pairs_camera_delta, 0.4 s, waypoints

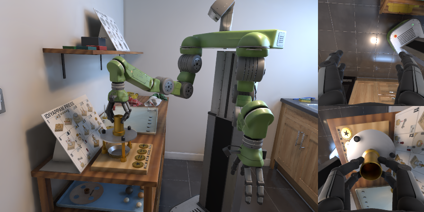R -196 65 953, -3 96 26, -99 -7 12, 30, tips 19 -23 147, 18 23 146, -18 23 146, -18 -23 146. L 298 272 680, -3 96 26, 5 -26 96, 126, tips 18 74 147, 18 -74 146, -18 -74 147, -18 74 147. Base. Camera 1378, 4 -96 -26

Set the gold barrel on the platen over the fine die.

R: position x=+0 y=+0 z=+0 rotation rx=+0.8 ry=-18.7 rz=-5.1 grip=+4 thumb thumb_x=+0 thumb_y=-2 thumb_z=+0 index index_x=+0 index_y=+2 index_z=+0 middle middle_x=+0 middle_y=+2 middle_z=+0 ring ring_x=+0 ring_y=-2 ring_z=+0 | L: position x=+0 y=+0 z=+0 grip=-1 thumb thumb_x=+0 thumb_y=+0 thumb_z=+0 index index_x=+0 index_y=-1 index_z=+0 middle middle_x=+0 middle_y=+0 middle_z=+0 ring ring_x=+0 ring_y=+0 ring_z=+0 | base forward=+0 left=+0 turn_left=+0.0
